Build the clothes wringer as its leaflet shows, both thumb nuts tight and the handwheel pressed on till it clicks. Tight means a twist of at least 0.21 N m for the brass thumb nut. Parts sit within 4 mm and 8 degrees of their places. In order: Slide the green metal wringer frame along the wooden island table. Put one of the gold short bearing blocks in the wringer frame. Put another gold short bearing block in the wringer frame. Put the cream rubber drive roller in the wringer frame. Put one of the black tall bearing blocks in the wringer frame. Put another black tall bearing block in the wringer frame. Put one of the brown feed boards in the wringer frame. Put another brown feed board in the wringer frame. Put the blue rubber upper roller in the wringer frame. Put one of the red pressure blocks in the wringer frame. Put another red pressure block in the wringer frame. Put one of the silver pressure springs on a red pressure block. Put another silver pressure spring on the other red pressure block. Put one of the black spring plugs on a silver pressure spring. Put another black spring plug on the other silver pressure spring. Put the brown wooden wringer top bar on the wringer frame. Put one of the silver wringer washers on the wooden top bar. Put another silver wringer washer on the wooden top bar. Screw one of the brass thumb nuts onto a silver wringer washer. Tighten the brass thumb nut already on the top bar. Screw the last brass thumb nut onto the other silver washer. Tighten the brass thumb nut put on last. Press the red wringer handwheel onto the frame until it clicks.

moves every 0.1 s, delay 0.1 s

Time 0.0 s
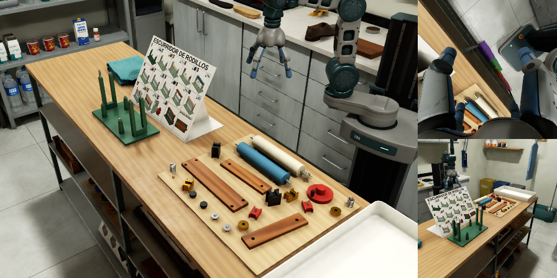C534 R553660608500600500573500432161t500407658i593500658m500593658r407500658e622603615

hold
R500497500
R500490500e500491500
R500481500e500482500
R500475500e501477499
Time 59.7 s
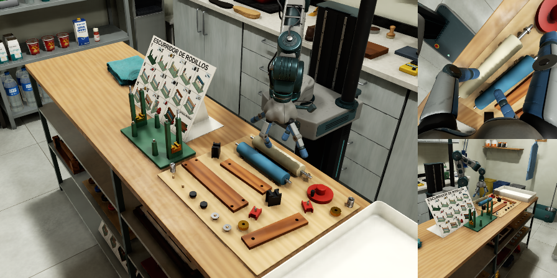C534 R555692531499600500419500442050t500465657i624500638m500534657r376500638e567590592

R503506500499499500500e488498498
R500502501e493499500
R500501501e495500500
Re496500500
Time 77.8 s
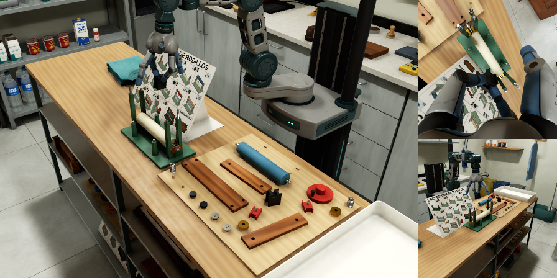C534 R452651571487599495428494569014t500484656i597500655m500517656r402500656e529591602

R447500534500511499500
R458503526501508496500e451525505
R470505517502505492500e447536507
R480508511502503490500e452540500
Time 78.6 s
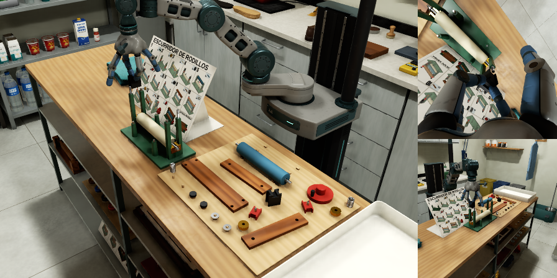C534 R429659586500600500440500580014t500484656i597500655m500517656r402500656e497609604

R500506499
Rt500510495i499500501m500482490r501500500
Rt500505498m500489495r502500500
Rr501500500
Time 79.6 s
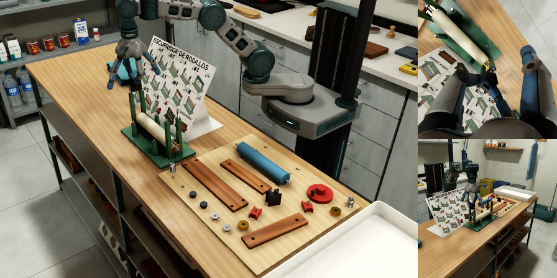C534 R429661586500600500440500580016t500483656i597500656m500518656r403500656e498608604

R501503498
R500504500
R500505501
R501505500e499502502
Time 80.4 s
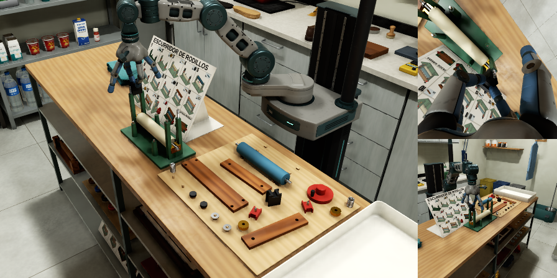C534 R429665586500600500440500580016t500483656i598500656m500518656r403500656e499608604

Re496507504
Re496506503
Re496506503
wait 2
R500510500
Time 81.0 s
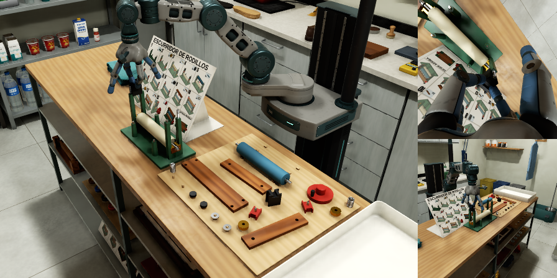C534 R429665585500600500440500580016t500483656i598500656m500518656r403500656e498608604

R501521500
R500525500
R500525500t500508496m500486493
R500525500t500510495m500483491
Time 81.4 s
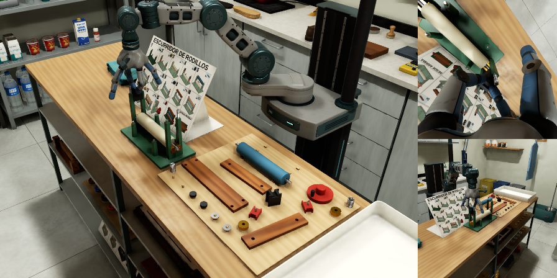C534 R429672585500600500440500580016t500483656i598500656m500518656r403500656e499608605

R500525501t500512494m500480489
R500524500t500514493m500478487
R501523500t500516491m500475485
R501516500t500516491m500474484
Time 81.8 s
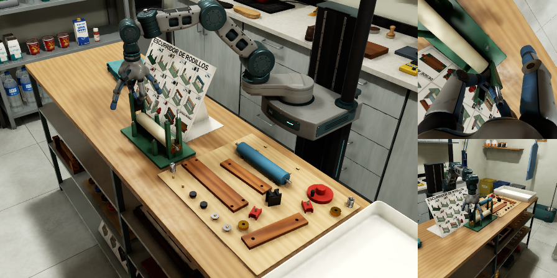C534 R429683586500600500440500580015t500484656i597500656m500517656r403500656e498609605

R500509500
R500504500
Rt500511494m500481489r501500500
Rt500505498i499500500m500489495
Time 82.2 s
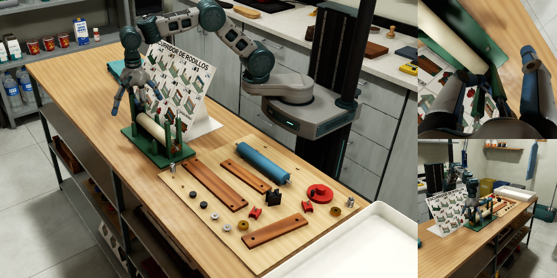C534 R429688585500600500440500580014t500484656i597500656m500517656r403500656e497609605

hold
Rt500505498m500492496
Rt500502499i501500500m500497499
Rt500500499m500501500
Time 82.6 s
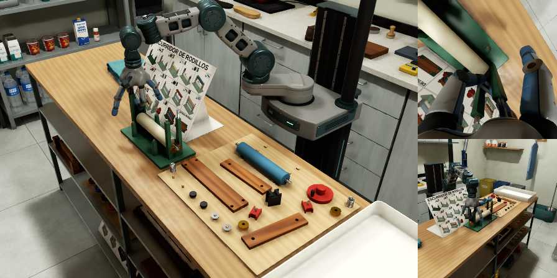C534 R429688585500600500440500580016t500483656i596500656m500517657r404500656e497609605

Rt500497500m500503500
Rt500495500m500505500
Rt500489501i513500493m500511500r486500493
Rt500489500i519500488r482500490
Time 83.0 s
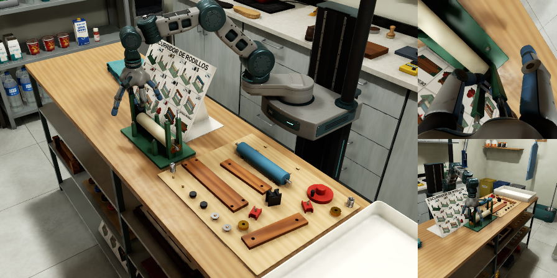C534 R429688586500600500440500580022t500480656i598500656m500521657r404500656e498609605

Rt500493501
Ri510500493r486500490
Ri510500492r488500491
R500497500
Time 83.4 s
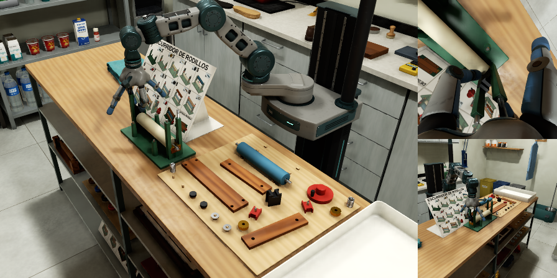C534 R429688586500600500440500580042t500469657i616500645m500530657r386500646e497609605

R500485500i505500495r495500495
R500472500
R500461499
R500457500i501500499
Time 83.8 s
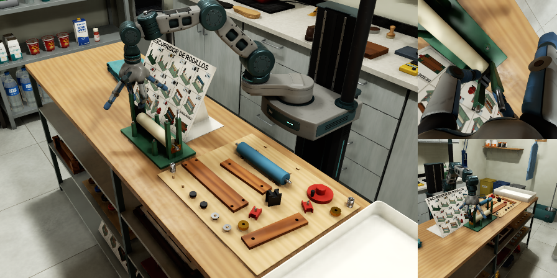C534 R429682586500600500440500580042t500469658i623500639m500530657r377500639e498608605

R500458500500500500500
R500462500500500501500
R506466494499499504500
R520471481498498509500
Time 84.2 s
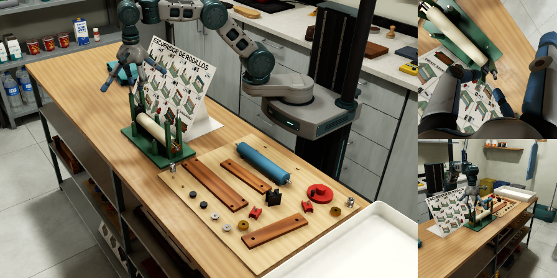C534 R429664585499600500439500580042t500469658i624500638m500530657r376500638e499607604

R535479469497497511500
R546489460497499507500
R549499455498501501500
R549504453500502496500
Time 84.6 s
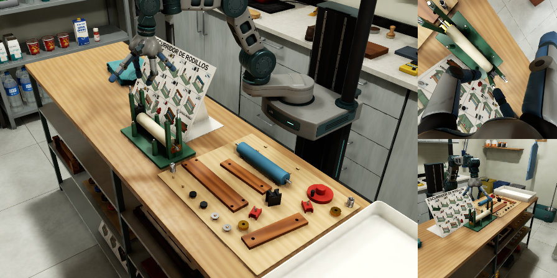C534 R442655574486599495438495578042t500469658i624500638m500530657r376500638e517596604

R549506453501502494500
R548509454501502494500
R548513455501501494500
R548514454502501494500
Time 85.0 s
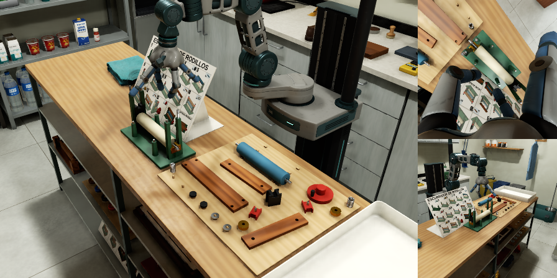C534 R463658554492600496440498580042t500469658i624500638m500530657r376500638e528592598

R548514454502501494500
R548515454502501496500e508501480
R548516455501502497500
R548515455500503499500
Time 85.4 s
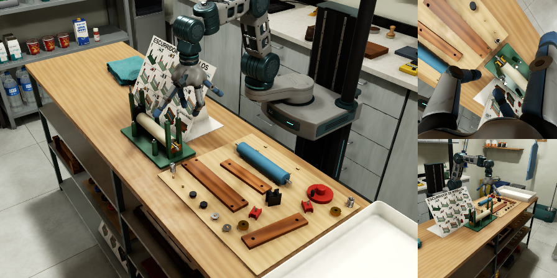C534 R484665534499600500442500581042t500469658i624500638m500530657r376500638e532592589

R548516455500504499500
R548516455499505500500
R548516455499506500500
R548515455499507500500
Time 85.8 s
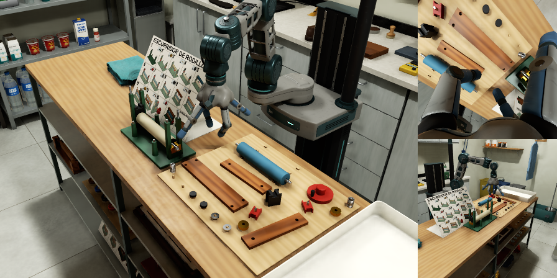C534 R505671515500600500447500585042t500469658i624500638m500530657r376500638e538593578

R548515455500507500500
R548515455500507500500
R548516455499507499500
R548516455499507499500
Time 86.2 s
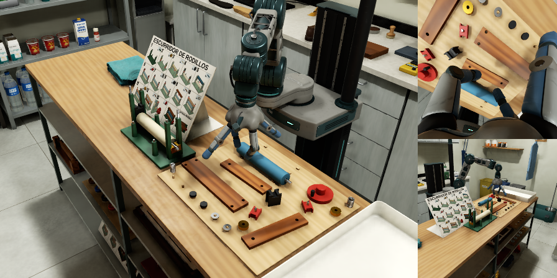C534 R526678496499600501456499590042t500469658i624500638m500530657r376500638e545596563

R543520460499506500500
R533528470e512515471
R520531482
R507525492
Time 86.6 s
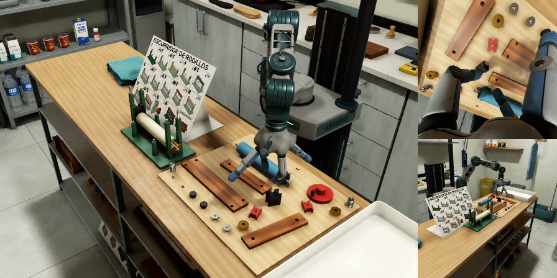C534 R544687479500600500464499593042t500469658i624500638m500530657r376500638e553601548

R501516498
R499507501
R499502501
hold
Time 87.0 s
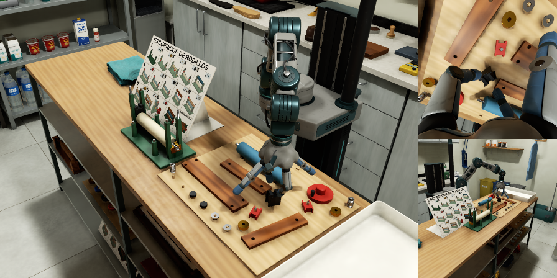C534 R546695477500600500464500593042t500469658i624500638m500530657r376500638e553604544

hold
hold
R500508501
R500516501501500500500
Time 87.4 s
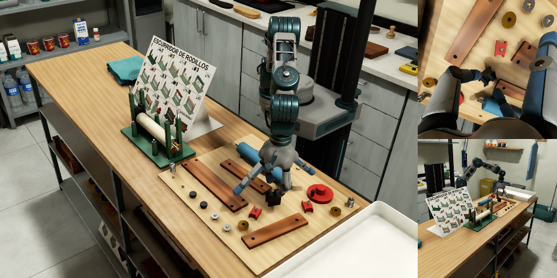C534 R546695477500600500464500593042t500469658i624500638m500530657r376500638e553604545

R500517501
R500513500
R500506501
hold
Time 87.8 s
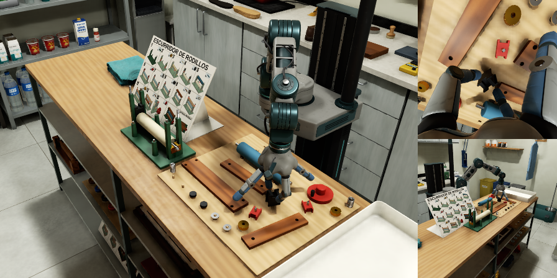C534 R546701478500600501464499593042t500469658i624500638m500530657r376500638e553606542

R500500500
hold
Rt500506500m500495501
Rt500512500m500489501
Rt500512500m500489500
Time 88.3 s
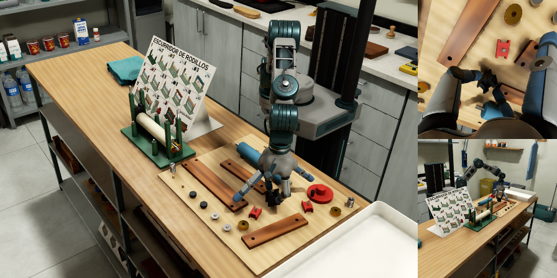C534 R546702478500600500464500593036t500473658i624500638m500528658r376500638e553606542

Rt500504499m500496499
Rt500506497i499500501m500490496r501500501
Rt500513493i496500503m500480489r504500503
Rt500519490i493500506m500471483r507500506
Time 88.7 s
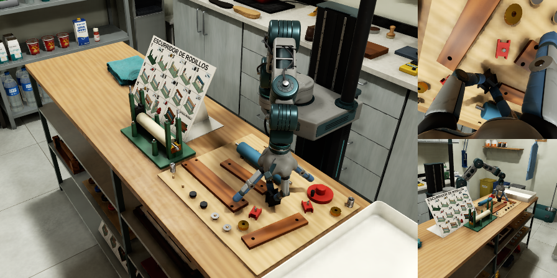C534 R546702478500600500464500593019t500482656i623500639m500519657r377500639e553606542

Rt500518490i493500506r507500506
Ri493500505r507500505
Ri493500505r507500505
Ri493500505r507500505
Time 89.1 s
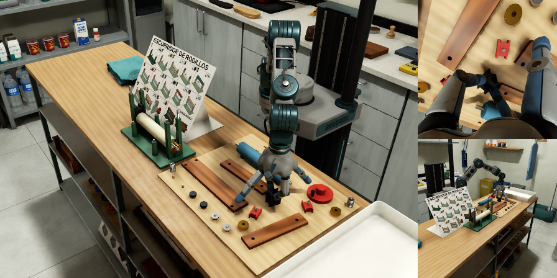C534 R546702478500600500464500593015t500484656i615500646m500517656r385500646e553606542

Ri493500505r507500505
Ri493500505r507500505
R500497501i494500504r506500504
R498486502
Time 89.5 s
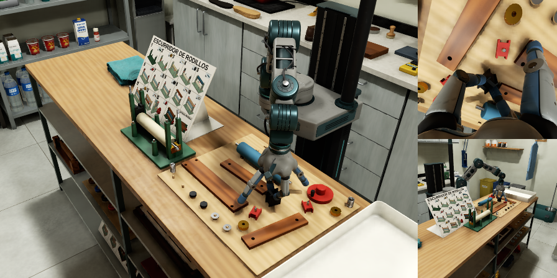C534 R546702478500600500464500593015t500484656i607500652m500517656r393500652e553606542

R493474505i499500500r501500500
R479466515500498500500
R465464526500495500500
R456465532500492500500i497500502r503500502
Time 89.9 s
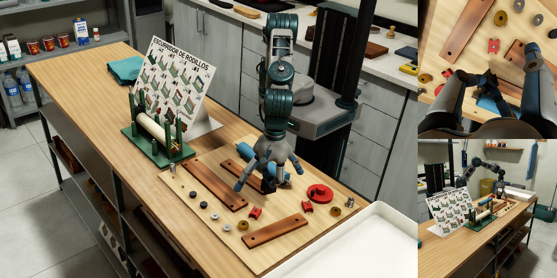C534 R540691482500600500462500592015t500484656i604500653m500517656r396500653e551602548

R454466534500490500500i495500502r505500502
R454466535501490500500
R453466535501490500500
R452466535500490500500t500516491i497500501r503500501
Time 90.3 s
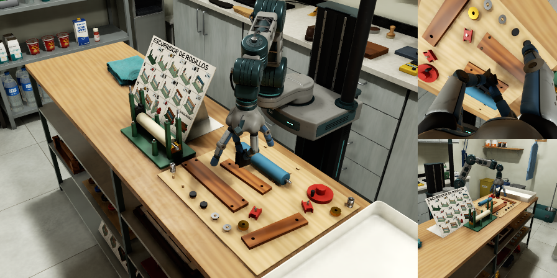C534 R521676497500600500449500586015t500484656i600500655m500517656r400500655e544596562

R453467535499491501500
R453467536498494503500e487495530
R453467535496496505500
R453470536495497506500
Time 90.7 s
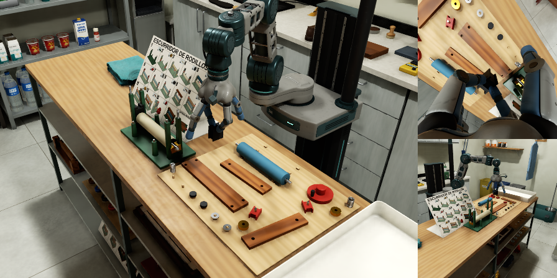C534 R500662511497600496439501579015t500484656i598500655m500517656r402500655e538594575

R452473537496497506500
R450481538498498505500
R449489537501500502500
R458497530505502497500
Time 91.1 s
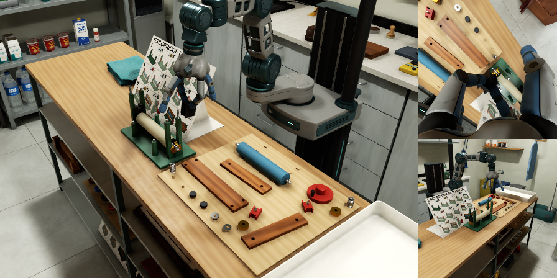C534 R479651527490599491436501577015t500484656i597500655m500517656r402500655e534592586

R469503520507503491500
R479512513507503491500
R489523508e490506490
R499525502501501499500e502499496
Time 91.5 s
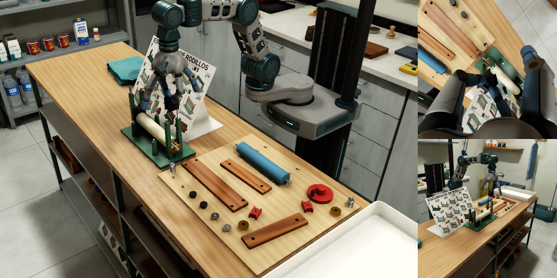C534 R466654536500600500439500579014t500484656i597500655m500517656r403500655e522597582

R503519499
R500510500
R499504501
hold
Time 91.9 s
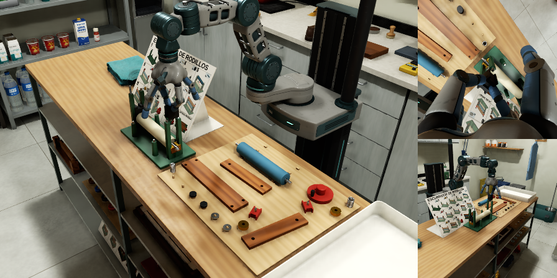C534 R467661536500600500439500579014t500484656i597500655m500517656r403500655e523597581

R501500499
hold
R500500500
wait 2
R500501500
R500502500
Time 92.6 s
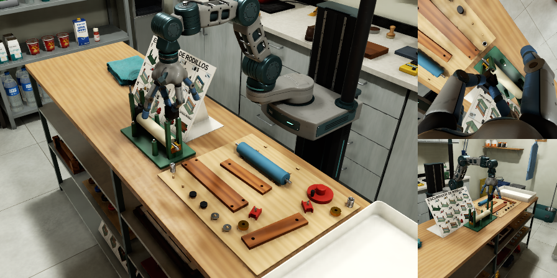C534 R467661536500600500439500579014t500484656i597500655m500517656r403500655e523597582

R501503499
R501504500
R500504500
R500504500
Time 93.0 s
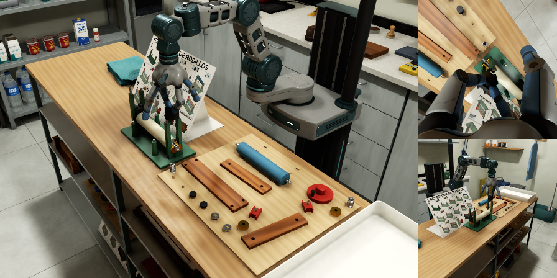C534 R467663536500600500439500579014t500484656i597500655m500517656r403500655e523597581

R500505500
R500505500
R500504500
hold
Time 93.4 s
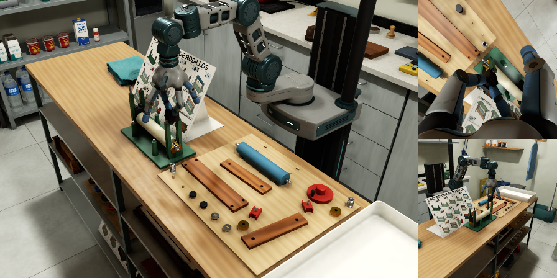C534 R467665536500600500439500579014t500484656i597500655m500517656r403500655e523597581

hold
hold
R500510500
R500520500
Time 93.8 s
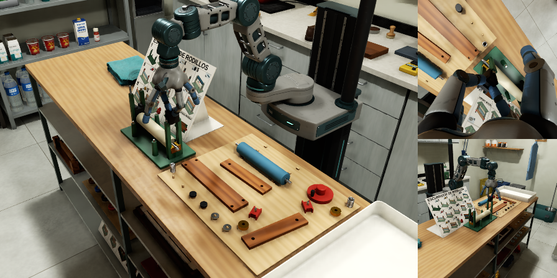C534 R467666536500600500439500579014t500484656i597500655m500517656r403500655e523597581

R500525500
R500525501
R500526501
R500526500
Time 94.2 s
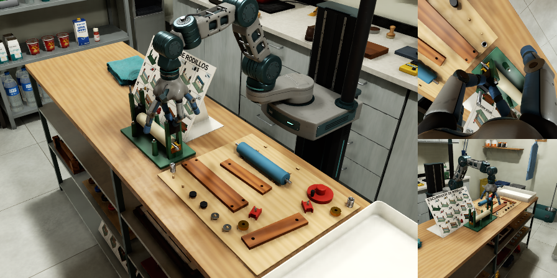C534 R467676536500600500439500579014t500484656i597500655m500517656r403500655e522597581

R500524500
R500522500
R500516500
R500509500
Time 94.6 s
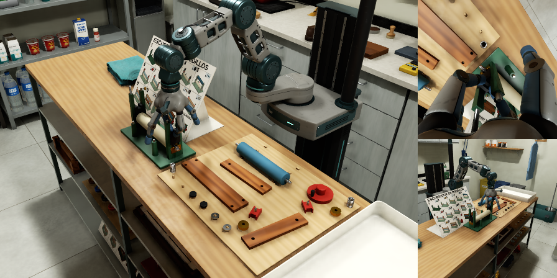C534 R467687536500600500439500579014t500484655i597500655m500517656r403500655e520599580

R501504500
hold
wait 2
Rt500508496m500486493
Rt500499500m500500501
